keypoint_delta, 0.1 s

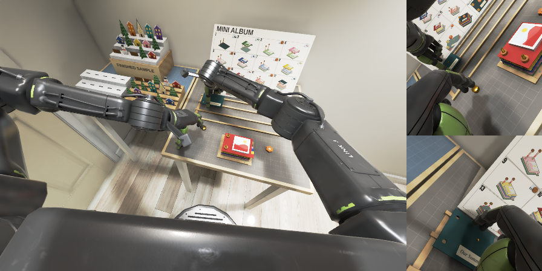R 37 501 543, 0 100 -4, 26 4 96, 91, tips 15 -7 125, 24 100 126, 6 100 125, -10 40 66, -21 39 60. L -48 448 294, 0 100 1, -63 1 -78, 96, tips 15 12 123, 24 -106 124, 6 -106 125, -10 -40 66, -22 -39 60. Base. Head 5 57. Camera 547, 0 84 55, 100 0 0

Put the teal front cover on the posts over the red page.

R500512499499500501501501500m500501500r500501499l499500499 Lt500500500i500501501m500500500r500500500l500500500 B500500500
